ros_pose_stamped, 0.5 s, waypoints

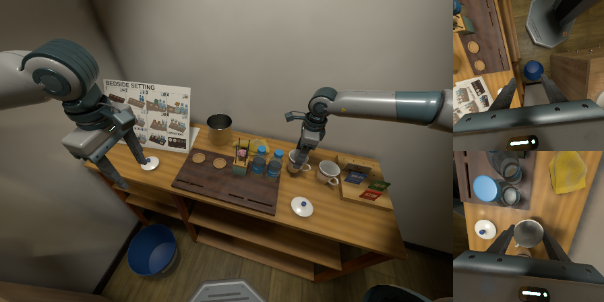R 580 -326 96, 0 0 -100, 93 -38 0, 75. L 420 216 278, 0 0 -100, -93 36 0, 68. Base. Camera 134 -7 656, 67 -5 -74, -7 -100 0
right_pose: {position: {x: 0.5800, y: -0.3263, z: 0.0963}, orientation: {x: -0.830, y: -0.558, z: 0.000, w: 0.003}}
right_gripper: {position: 0.0746}
left_pose: {position: {x: 0.4201, y: 0.2161, z: 0.2775}, orientation: {x: 0.565, y: -0.825, z: -0.001, w: 0.001}}
left_gripper: {position: 0.0677}
base: {forward: 0.0000, left: 0.0000, turn_left: 0.000}

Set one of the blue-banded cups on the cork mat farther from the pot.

right_pose: {position: {x: 0.7014, y: -0.1750, z: 0.1531}, orientation: {x: -0.934, y: -0.356, z: 0.000, w: 0.000}}
right_gripper: {position: 0.0720}
left_pose: {position: {x: 0.4208, y: 0.2172, z: 0.2773}, orientation: {x: 0.565, y: -0.825, z: -0.001, w: 0.001}}
base: {forward: -0.0001, left: 0.0001, turn_left: 0.000}
